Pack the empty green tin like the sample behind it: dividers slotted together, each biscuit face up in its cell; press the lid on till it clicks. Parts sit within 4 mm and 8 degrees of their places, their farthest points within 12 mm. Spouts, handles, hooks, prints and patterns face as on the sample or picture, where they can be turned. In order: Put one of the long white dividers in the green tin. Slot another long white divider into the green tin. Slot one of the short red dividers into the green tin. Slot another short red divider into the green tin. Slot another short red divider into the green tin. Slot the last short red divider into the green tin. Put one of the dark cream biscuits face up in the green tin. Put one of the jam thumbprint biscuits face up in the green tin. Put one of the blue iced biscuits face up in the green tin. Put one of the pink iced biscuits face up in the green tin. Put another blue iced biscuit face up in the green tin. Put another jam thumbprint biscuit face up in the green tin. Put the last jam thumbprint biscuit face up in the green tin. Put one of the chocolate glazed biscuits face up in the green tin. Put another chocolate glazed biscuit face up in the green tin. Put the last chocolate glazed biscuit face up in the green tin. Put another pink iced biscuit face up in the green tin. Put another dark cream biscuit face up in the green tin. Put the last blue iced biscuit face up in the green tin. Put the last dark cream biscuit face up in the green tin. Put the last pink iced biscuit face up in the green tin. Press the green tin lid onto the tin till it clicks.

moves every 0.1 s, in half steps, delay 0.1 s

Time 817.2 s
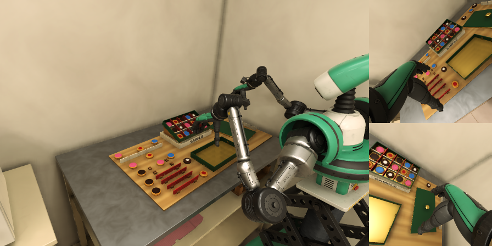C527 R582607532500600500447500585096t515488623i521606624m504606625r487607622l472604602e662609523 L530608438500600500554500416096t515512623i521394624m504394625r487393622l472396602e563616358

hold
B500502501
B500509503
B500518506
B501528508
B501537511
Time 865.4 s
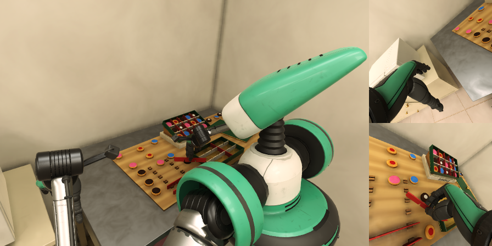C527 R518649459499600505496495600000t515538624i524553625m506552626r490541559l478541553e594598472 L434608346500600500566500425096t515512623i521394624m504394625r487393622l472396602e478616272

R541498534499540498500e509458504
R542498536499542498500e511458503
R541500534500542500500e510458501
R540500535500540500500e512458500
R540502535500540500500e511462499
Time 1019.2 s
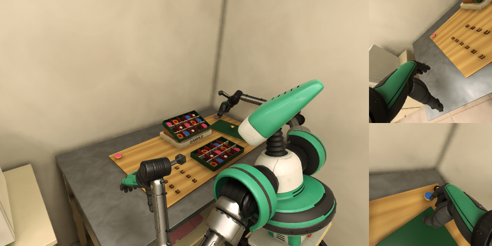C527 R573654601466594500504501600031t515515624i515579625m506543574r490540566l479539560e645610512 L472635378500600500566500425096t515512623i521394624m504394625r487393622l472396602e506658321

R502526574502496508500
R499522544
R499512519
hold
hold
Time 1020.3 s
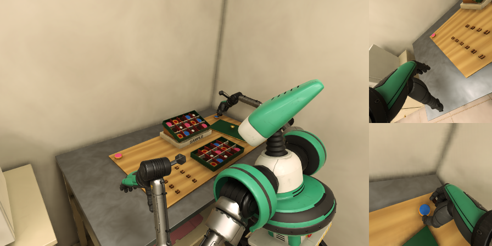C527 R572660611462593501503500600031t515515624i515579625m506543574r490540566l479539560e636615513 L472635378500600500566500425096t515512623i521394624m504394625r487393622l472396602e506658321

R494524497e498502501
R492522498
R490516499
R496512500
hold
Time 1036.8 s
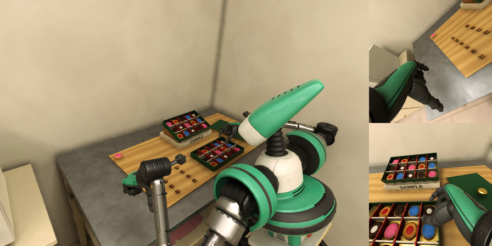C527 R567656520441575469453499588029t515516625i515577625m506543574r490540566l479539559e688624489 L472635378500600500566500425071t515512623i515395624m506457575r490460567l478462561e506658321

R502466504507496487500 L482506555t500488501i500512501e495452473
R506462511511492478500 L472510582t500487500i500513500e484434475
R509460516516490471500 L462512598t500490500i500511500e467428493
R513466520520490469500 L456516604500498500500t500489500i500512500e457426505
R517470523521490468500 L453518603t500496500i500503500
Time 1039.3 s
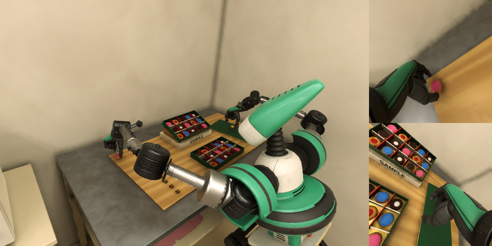C527 R579640534500600500435500576029t515516625i515577625m506543574r490540566l479539559e676613499 L423659476500600500569499427031t515485625i515422625m506457575r490460566l479461560e480601384

hold
L501510497
L504520495
L504528495
L501524497
L499516498
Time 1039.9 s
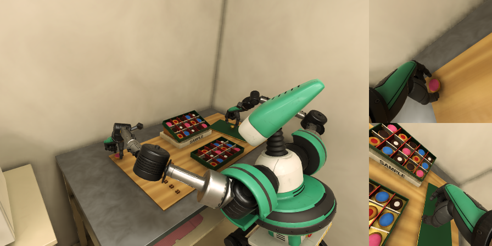C527 R579640534500600500435500576029t515516625i515577625m506543574r490540566l479539559e676613499 L423662475500600500569500428031t515485625i515422625m506457575r490460566l479461560e480602383

hold
L502506499500500500500
Lt500497500i500503500
Lt500491500i500508500
Lt500498500i500502500
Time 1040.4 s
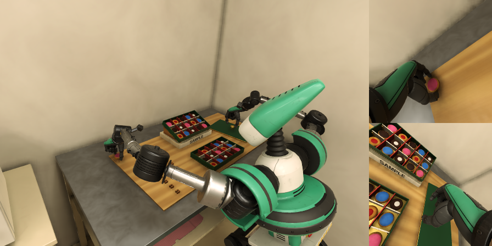C527 R579640534500600500435500576029t515516625i515577625m506543574r490540566l479539559e676613499 L423663475500600501569501427030t515484624i515422625m506457575r490460566l479461560e480603383

Lt500493499i500506499m500500498r500500499l500500499
Lt501489498i501509498m500500497r500500497l501500497
Li501509499m500500497
Lm500500497r500500497l501499497
Lt501490499m500500497r500500497l501500497
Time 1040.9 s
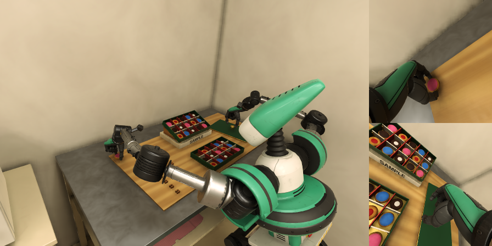C527 R579640534500600500435500576029t515516625i515577625m506543574r490540566l479539559e676613499 L423664475500600500569500427023t515482624i516430625m506457571r490460563l479461557e480603383

Lt501489499i500505499m500500497r500500497l500500498
Lm500500497r500500497l500500498
L497496499m500500497r500499497l500500498
L497478499
L507458501501502502500i501507499m500500497r500499498l500499498
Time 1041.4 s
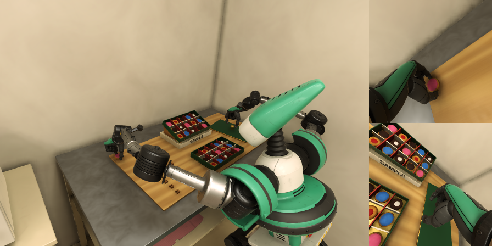C527 R579641534500600500435500576029t515516625i515577625m506543574r490540566l479539559e676613499 L423663475500600500569500427022t515480624i515429625m506456567r490460559l479461553e480602383

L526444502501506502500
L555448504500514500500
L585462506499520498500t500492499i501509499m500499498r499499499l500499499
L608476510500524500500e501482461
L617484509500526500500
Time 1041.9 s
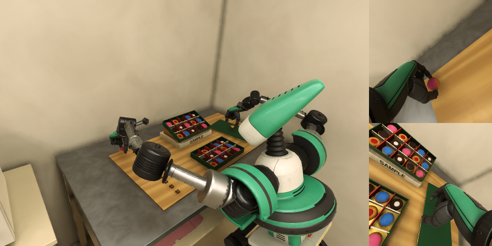C527 R579640534500600500435500576029t515516625i515577625m506543574r490540566l479539559e676613499 L436652476500600500561500421022t515479624i515428625m506456563r490459557l478459552e481596376

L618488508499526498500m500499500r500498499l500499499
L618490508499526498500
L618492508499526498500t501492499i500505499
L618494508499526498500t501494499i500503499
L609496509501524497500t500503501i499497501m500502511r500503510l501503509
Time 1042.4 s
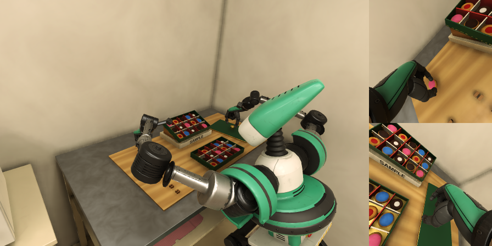C527 R579640534500600500435500576029t515516625i515577625m506543574r490540566l479539559e676613499 L465650478499600500542500409008t516469623i516438624m506455563r490457556l478458551e482592371

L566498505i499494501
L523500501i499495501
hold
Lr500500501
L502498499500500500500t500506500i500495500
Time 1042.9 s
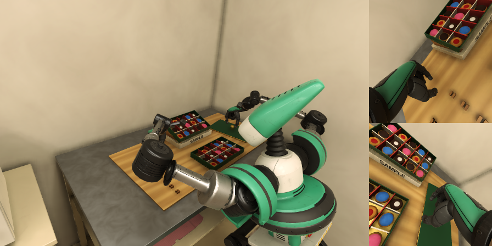C527 R579640534500600500435500576029t515516625i515577625m506543574r490540566l479539559e676613499 L477650479500600501534501406014t515473624i515433625m507457574r490460566l479461559e483591371

L502498499t500511500i500489500
Lt500511500
hold
hold
hold
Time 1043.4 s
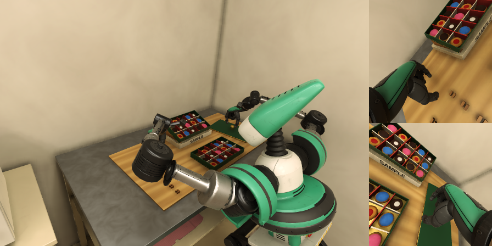C527 R579640534500600500435500576029t515516625i515577625m506543574r490540566l479539559e676613499 L477649479500600501534501406031t515485624i515422625m506457574r490460566l479461559e483591371

L496498500
L482492501500498500500
L457494501500494500500
L428508501500488500500
L405524501500486500500
L399536503500484500500
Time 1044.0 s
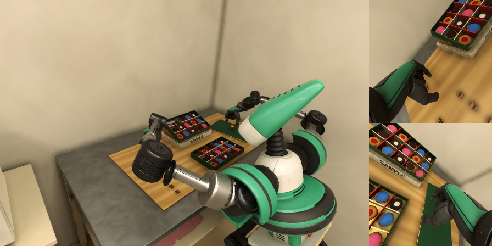C527 R579640534500600500435500576029t515516625i515577625m506543574r490540566l479539559e676613499 L466650479500600500539500408031t515485624i515422625m506457574r490460566l479461559e482593373

L414538501500486500500
L441536500498488501500
L469526501
L489514501501496502500
L497504499
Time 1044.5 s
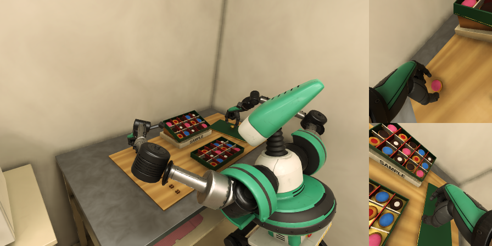C527 R579640535500600500435500576029t515516625i515577625m506543574r490540566l479539559e676613499 L450658480501600499547499412031t515485624i515422625m506457574r490460566l479461559e481597377

hold
hold
hold
L502510499
L504522498
L504530498
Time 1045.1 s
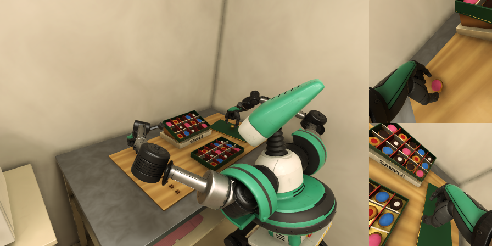C527 R579640534500600500435500576029t515516625i515577625m506543574r490540566l479539559e676613499 L450660480500600500548500412031t515485624i515422625m506457574r490460566l479461559e480597376

L502526499
L502516499
hold
hold
Lt500497500i500502500
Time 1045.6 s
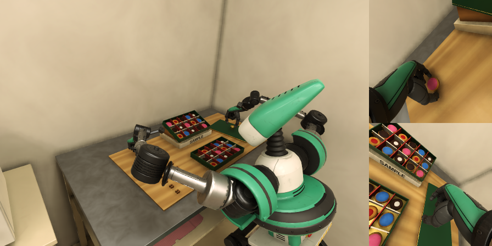C527 R579640534500600500435500576029t515516625i515577625m506543574r490540566l479539559e676613499 L451664479500600500548500412031t515485624i515421625m506457574r490460566l479461559e480598377

Lt500491500i500508500
Lt500498500i500503500
Lt501493499i501505500m500500499r500500499l500500499
Lt501489498i501507499m500500497r500500497l501500497
hold
Lt500493499i500508499m500500497r500500497l501499497
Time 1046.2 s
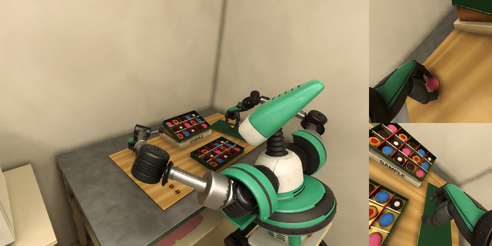C527 R579640534500600500435500576029t515516625i515577625m506543574r490540566l479539559e676613499 L451664480500600500548500412022t515478624i515427625m507457572r490460564l479461558e480598377

Li501507499m500500497r500500497l501500497
L500502500m500500497l500500498
Lt500493499i501508499m500500497r500500497l500500498
L500492500m500500497l500500498
L500476500m500500497r500499497l500499498
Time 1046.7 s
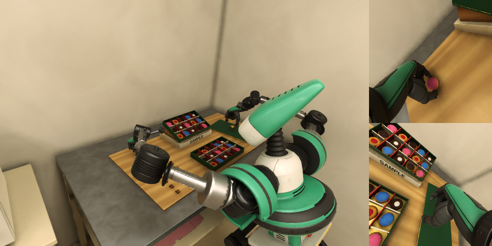C527 R579640534500600500435500576029t515516625i515577625m506543574r490540566l479539559e676613499 L451663480500600500548500412021t515478624i515427625m507457567r490460559l479460554e480598377

L507456501500502500500
L521444500500506500500m500499498r500499498l500499499
L548448501500512500500
L579460503500518500500
L603472505500520500500m500499499r500499499l500499499
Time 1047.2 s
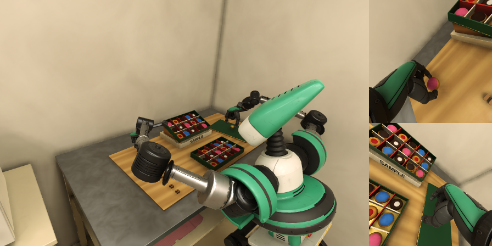C527 R579640534500600500435500576029t515516625i515577625m506543574r490540566l479539559e676613499 L459652480500600500541500409022t515478624i515427625m507456564r490459557l478459552e482594374

L612480505500522500500
L617488505497522499500e506486499
L616492503499522498500r499499499
L615496506499522498500
L614498504500522500500
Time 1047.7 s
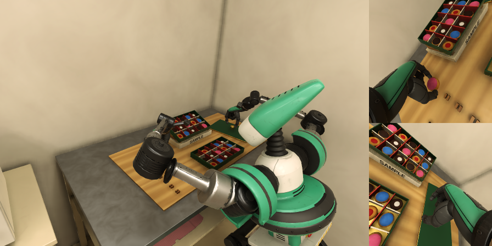C527 R579640535500600500435501576029t515516625i515577625m506543574r490540566l479539559e676613499 L485649481500600500526500403022t515478624i515427625m506455563r490458556l478458551e483590373

L615502506500522500500
L614504504500522500500
L612510505499522498500e503502530
L609516504499522498500e499512535
L593522504499520498500e497518536
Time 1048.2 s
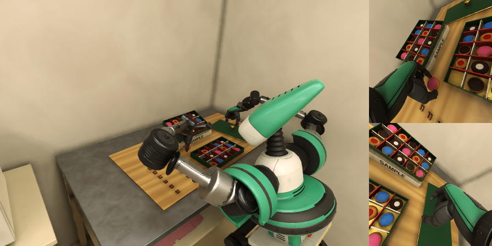C527 R579640534500600500435500576029t515516625i515577625m506543574r490540566l479539559e676613499 L516651483499600500505500400022t515478624i515427625m506455563r490457556l478458551e485588381

L565524503502514499500e494522526
L537520501502508499500e492522515
L515510499e495514507
L504502498499502498500
hold
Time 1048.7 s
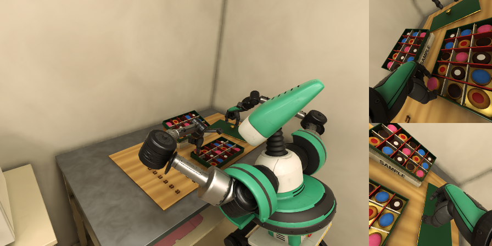C527 R579640535500600500435500576029t515516625i515577625m506543574r490540566l479539559e676613499 L526655483500600500497500400022t515478624i515427625m506455563r490457556l478458551e485591385

hold
hold
hold
L500498500
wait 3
L503502501
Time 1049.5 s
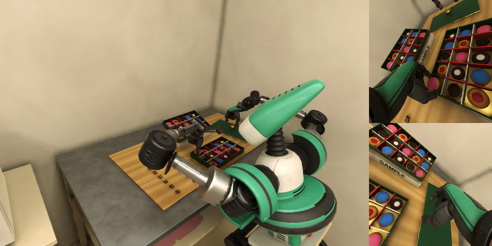C527 R579640534500600500435500576029t515516625i515577625m506543574r490540566l479539559e676613499 L526655483500600500497500400022t515478624i515427625m506455563r490457556l478458551e484591385

L505504502t501494499i501506499
L505504502t500498500i500502500
Lt500501500i500499500
Lt500501500i500499500
Lt500502500i500498500
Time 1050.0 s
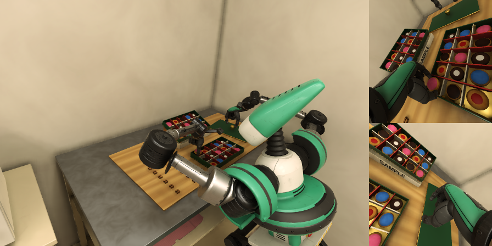C527 R579640535500600500435500576029t515516625i515577625m506543574r490540566l479539559e676613499 L526656483500600500497500400025t515480624i515426625m506455563r490457556l478458551e485591386

Lt500502500i500498500
hold
Lt500502500m500501504r500500503l501502502
Li500499500m500500506r500501504l501503503
Lm500500506r500502507l500502505
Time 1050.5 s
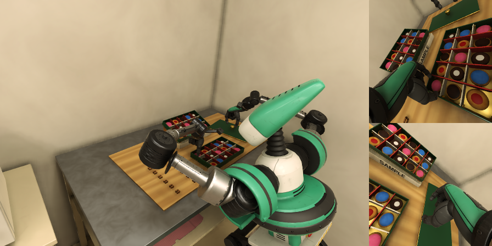C527 R579640534500600500435500576029t515516625i515577625m506543574r490540566l479539559e676613499 L526656483500600500497500400028t515482624i515424625m507456567r490458558l479460553e485591386

Lt500501500m500500506l500501504
Lm500501505r500500503
Lr500500502l501500502
Lm500501502r500500502l501500502
Ri500502501m500500501
Rt499494501i502509502m499501512 Lr500500502l500500502
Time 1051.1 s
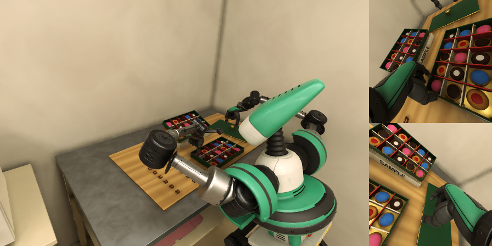C527 R579640534500600500435500576029t515516625i515577625m506543574r490540566l479539559e676613499 L526656483500600500497500400028t515483624i515423625m506457574r490459565l479461558e485591386

Rt499484501i504518501m499510532
Rt500478499i506520499m499538546
Rt500479497i505515498m500559536
Ri504509498m501551517
Ri503506499m501525502
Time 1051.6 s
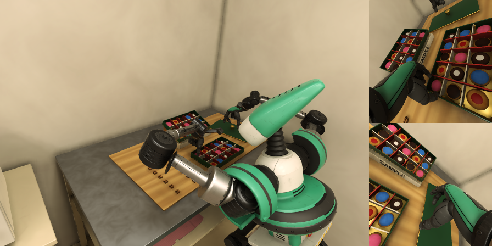C527 R579640534500600500435500576089t515492624i521601625m505589625r490540566l479539559e676613499 L526656483500600500497500400028t515483624i515423625m507457574r490459566l478461560e485591386

Ri502504499m501509499
hold
hold
hold
hold
R509502520t500504501i500496501m500498500 L496480497500498500500
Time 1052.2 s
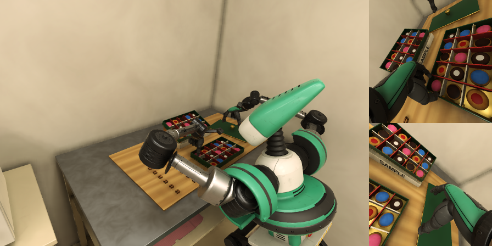C527 R579640534500600500435500576096t515488623i524606624m506606625r490540566l479539559e676613499 L526656483500600500497500400028t515483624i515423625m507457574r490459566l478461560e485591386

R516506546500502500500t500512501i500490501m500492500 L488462491500496500500
R527516574t500517502i500486501m500487501 L462450475501490502500
R535524593500504500500t500514501i500488500m500487501 L436452457501486502500
R538532603501504502500t500513500i500489500m500488500 L418458445500482500500
R535536597503504501500t500510500i500489500m500488500 L411464441500482500500e487520414
